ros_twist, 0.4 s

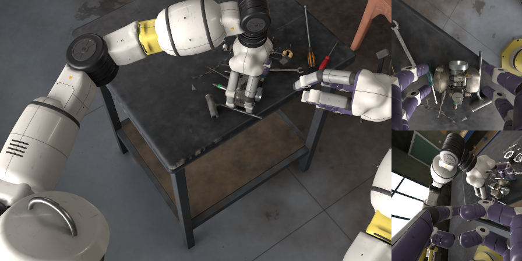R 818 120 354, -37 86 -35, 62 -5 -78, 0, tips 0 0 235, 29 18 173, -29 18 173, -29 -18 173. L 872 361 58, 1 -1 -100, -87 -49 -1, 137, tips 30 81 235, 29 -81 235, -29 -81 235, -29 81 235. Camera 181 -319 1362, 29 43 -85, 78 -62 -4

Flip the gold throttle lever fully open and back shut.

right_twist: {linear: {x: 0.000, y: 0.000, z: 0.000}, angular: {x: 0.00, y: 0.00, z: 0.00}}
right_gripper: {position: 0.000}
right_thumb: {thumb_x: 0.000, thumb_y: 0.000, thumb_z: 0.000}
right_index: {index_x: 0.000, index_y: 0.000, index_z: 0.000}
right_middle: {middle_x: 0.000, middle_y: 0.000, middle_z: 0.000}
right_ring: {ring_x: 0.000, ring_y: 0.000, ring_z: 0.000}
left_twist: {linear: {x: -0.033, y: 0.000, z: 0.189}, angular: {x: 0.00, y: 0.00, z: 0.00}}
left_gripper: {position: 0.136}
left_thumb: {thumb_x: 0.000, thumb_y: 0.000, thumb_z: 0.000}
left_index: {index_x: 0.000, index_y: 0.000, index_z: 0.000}
left_middle: {middle_x: 0.000, middle_y: 0.000, middle_z: 0.000}
left_ring: {ring_x: 0.000, ring_y: 0.000, ring_z: 0.000}
